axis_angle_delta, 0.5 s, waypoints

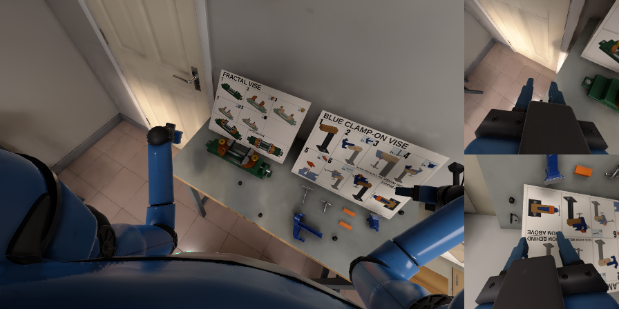R 487 -524 1067, 46 3 -89, -5 100 1, 60. L 576 387 1028, 63 22 -74, 8 -97 -22, 34. Base. Camera 98 16 1716, 53 12 -84, 22 -97 0

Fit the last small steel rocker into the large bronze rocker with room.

right position: 0.6 -12.3 -2.0; rotation: -0.06 0.44 -0.89 2.2
left position: 0.0 0.0 0.0
base: 0.0 0.0 0.0
